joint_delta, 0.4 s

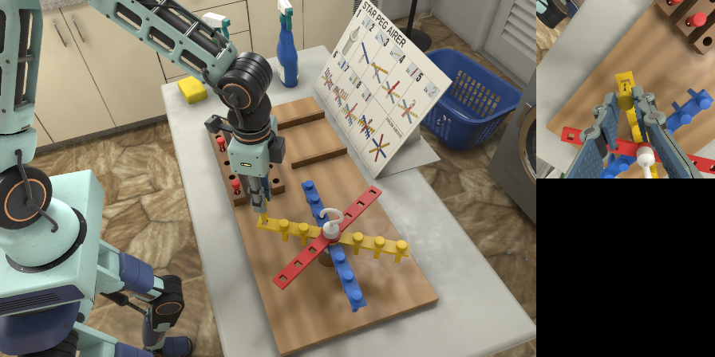R joints -53 31 -66 115 35 56 -6, 447 -1 191, 0 0 -100, 43 90 0, 19. Torso joints 397. Base. Camera 419 -509 843, 6 65 -76, 98 -18 -8

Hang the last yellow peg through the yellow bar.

R505506508504508491501481 B500500500
